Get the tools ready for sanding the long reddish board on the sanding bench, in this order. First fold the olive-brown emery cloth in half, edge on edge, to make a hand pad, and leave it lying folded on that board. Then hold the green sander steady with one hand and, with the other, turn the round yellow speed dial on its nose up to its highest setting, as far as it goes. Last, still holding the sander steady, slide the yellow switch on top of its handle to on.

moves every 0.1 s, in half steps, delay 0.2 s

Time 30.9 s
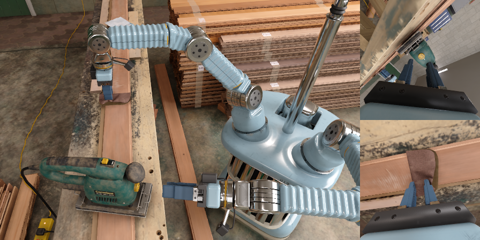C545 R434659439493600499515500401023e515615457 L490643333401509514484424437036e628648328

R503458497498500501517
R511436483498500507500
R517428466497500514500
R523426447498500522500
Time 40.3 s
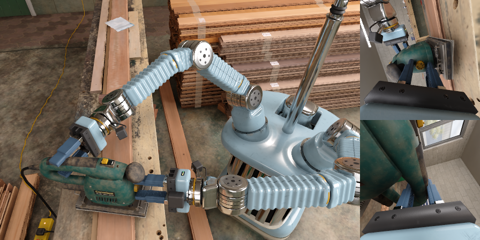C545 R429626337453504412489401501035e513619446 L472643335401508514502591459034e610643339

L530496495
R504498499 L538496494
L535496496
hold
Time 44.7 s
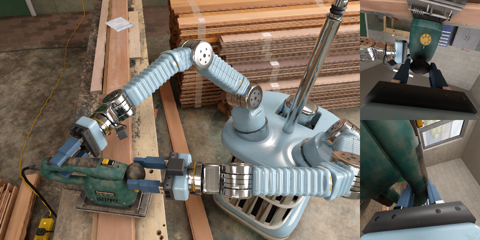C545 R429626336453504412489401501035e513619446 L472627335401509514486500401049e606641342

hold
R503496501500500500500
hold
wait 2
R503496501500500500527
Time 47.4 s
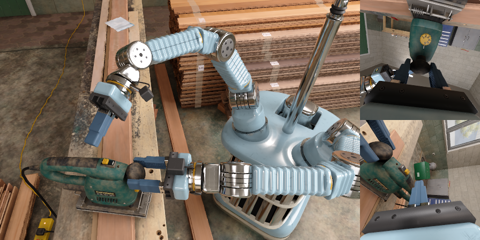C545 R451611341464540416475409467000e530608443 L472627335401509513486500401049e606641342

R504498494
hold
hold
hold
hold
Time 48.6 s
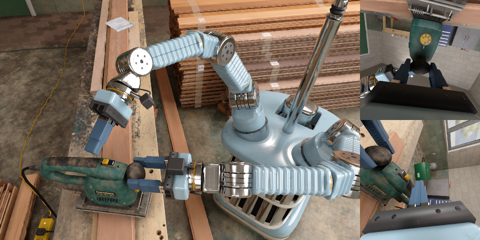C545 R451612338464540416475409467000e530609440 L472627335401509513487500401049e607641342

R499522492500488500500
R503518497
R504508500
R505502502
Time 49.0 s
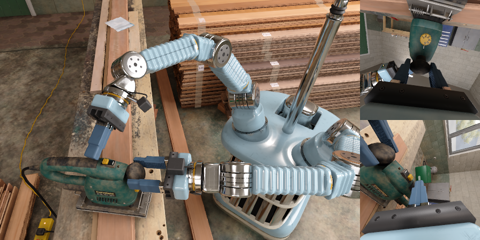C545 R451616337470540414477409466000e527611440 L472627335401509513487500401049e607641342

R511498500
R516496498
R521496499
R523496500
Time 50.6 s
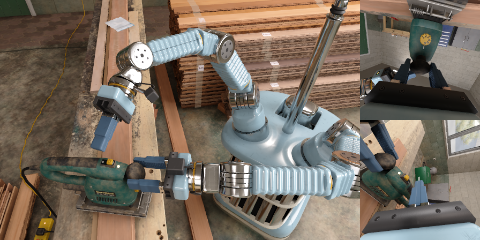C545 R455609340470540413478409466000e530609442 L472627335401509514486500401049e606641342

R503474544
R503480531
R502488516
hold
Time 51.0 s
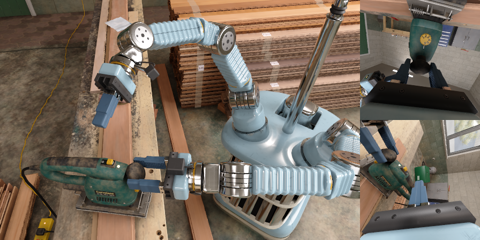C545 R455603350470540413478409466000e531606449 L472627335401509514486500401049e606641342

hold
hold
hold
hold
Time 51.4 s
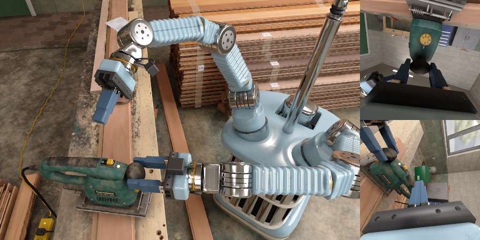C545 R455602352470540413478409466000e531606450 L472627335401509514486500401049e606641342

hold
hold
hold
R506492517500500500540 L503496503501502502525
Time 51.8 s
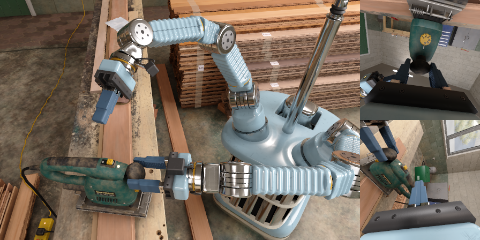C545 R455602352470540413478409466000e531606450 L472627335401509514486500401049e606641342

R506486534 L505496502501502502531
R507480547 L522496501
R507480547 L541494495
R509480546 L571490491
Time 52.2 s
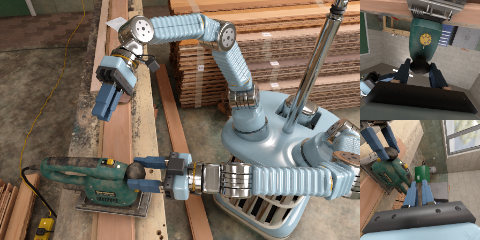C545 R456601355470540413478409466022e532605453 L472627335401508514486500401049e607641342

R507482542 L588488484
R505484537 L597488485
R504488528 L597488485
R506492515 L581490487
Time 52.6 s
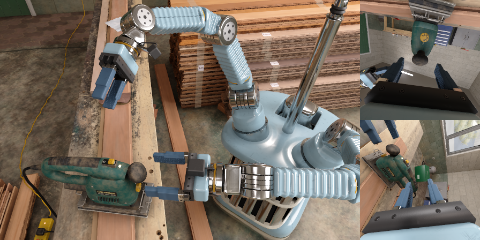C545 R456598364470540413478409466040e533604459 L485626333401508514486500401080e618638338

L556492490
R503496501 L530496495
hold
hold
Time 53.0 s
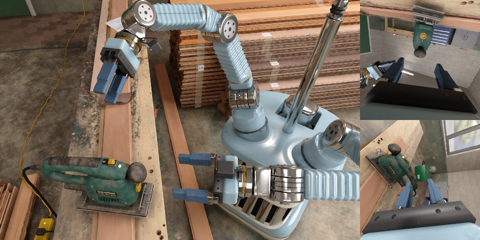C545 R457597366470540413478409466040e534603462 L499625331401508514486500401080e634635334

hold
hold
hold
hold
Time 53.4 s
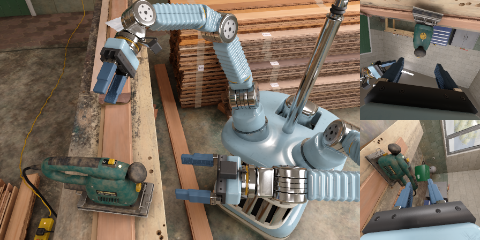C545 R457597366470540413478409466040e534603462 L499625331401508514485500401080e635635334

hold
hold
hold
hold
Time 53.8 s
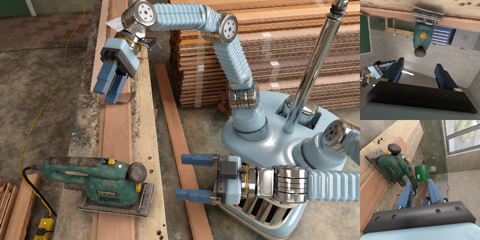C545 R457597366470540413478409466040e534603462 L499625331401508515485500401080e635635334

hold
hold
hold
hold
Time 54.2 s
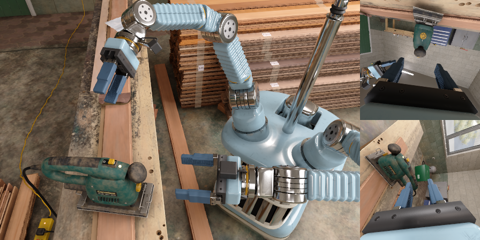C545 R457597366470540413478409466040e534603462 L499625331401508514485500401080e635635334

hold
hold
hold
hold
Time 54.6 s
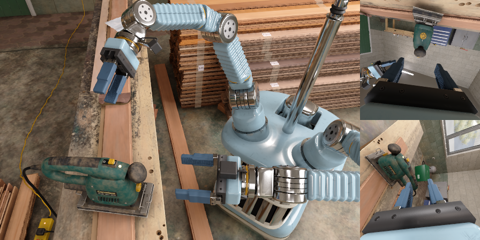C545 R457597366470540413478409466040e534603462 L499625331401508514485500401080e635635334

done
